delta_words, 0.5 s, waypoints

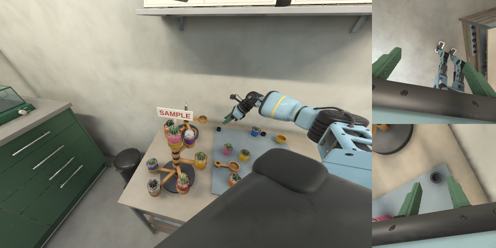R 249 483 615, -49 84 25, 46 0 89, 45. L -472 170 -77, 0 100 0, 68 0 73, 110. Base. Head -32 40. Camera 591, 0 64 77, 100 0 0

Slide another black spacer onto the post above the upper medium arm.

R left 25 down 80 away 12 tipaway 0 L right 0 B500500500
